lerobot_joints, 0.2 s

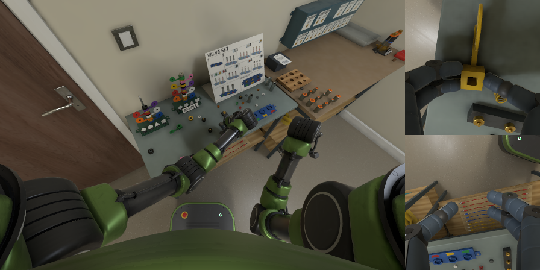R joints 20 -3 137 -29 -102 -147, 384 -391 914, 0 0 -100, -38 93 0, 38, tips 0 -28 145, 12 27 147, -12 27 147. L joints -45 33 62 -40 -93 -95, 542 -147 783, 0 0 -100, 73 68 0, 22, tips 0 20 129, 12 -19 130, -12 -19 131. Torso joints 562. Base. Head 0 60. Camera 100 -2 1551, 50 0 -87, 0 -100 0
{"right_j1.pos": 20.4, "right_j2.pos": -2.6, "right_j3.pos": 136.5, "right_j4.pos": -29.1, "right_j5.pos": -102.4, "right_j6.pos": -147.2, "right_grip.pos": 30, "right_thumb_x.pos": 0.0, "right_thumb_y.pos": -27.9, "right_thumb_z.pos": 145.3, "right_index_x.pos": 11.5, "right_index_y.pos": 27.1, "right_index_z.pos": 147.0, "right_middle_x.pos": -11.5, "right_middle_y.pos": 27.1, "right_middle_z.pos": 146.7, "left_j1.pos": -45.4, "left_j2.pos": 33.2, "left_j3.pos": 62.5, "left_j4.pos": -40.0, "left_j5.pos": -93.1, "left_j6.pos": -94.8, "left_grip.pos": 17, "left_thumb_x.pos": 0.0, "left_thumb_y.pos": 19.7, "left_thumb_z.pos": 128.9, "left_index_x.pos": 11.5, "left_index_y.pos": -19.4, "left_index_z.pos": 130.3, "left_middle_x.pos": -11.5, "left_middle_y.pos": -19.3, "left_middle_z.pos": 130.6, "t1.pos": 562.2, "forward.pos": 0.0, "left.pos": 0.0, "turn_left.pos": 0.0, "pan.pos": -0.1, "tilt.pos": 60.0}

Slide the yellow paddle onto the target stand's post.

{"right_j1.pos": 20.4, "right_j2.pos": -2.6, "right_j3.pos": 136.5, "right_j4.pos": -29.1, "right_j5.pos": -102.4, "right_j6.pos": -147.2, "right_grip.pos": 30, "right_thumb_x.pos": 0.0, "right_thumb_y.pos": -28.0, "right_thumb_z.pos": 145.3, "right_index_x.pos": 11.5, "right_index_y.pos": 27.0, "right_index_z.pos": 147.0, "right_middle_x.pos": -11.5, "right_middle_y.pos": 27.2, "right_middle_z.pos": 146.7, "left_j1.pos": -45.5, "left_j2.pos": 33.2, "left_j3.pos": 62.5, "left_j4.pos": -40.0, "left_j5.pos": -93.1, "left_j6.pos": -94.8, "left_grip.pos": 5, "left_thumb_x.pos": 0.0, "left_thumb_y.pos": 10.5, "left_thumb_z.pos": 123.7, "left_index_x.pos": 11.5, "left_index_y.pos": -12.6, "left_index_z.pos": 127.6, "left_middle_x.pos": -11.5, "left_middle_y.pos": -11.5, "left_middle_z.pos": 126.9, "t1.pos": 562.3, "forward.pos": 0.2, "left.pos": -0.2, "turn_left.pos": 0.0, "pan.pos": -0.1, "tilt.pos": 60.0}
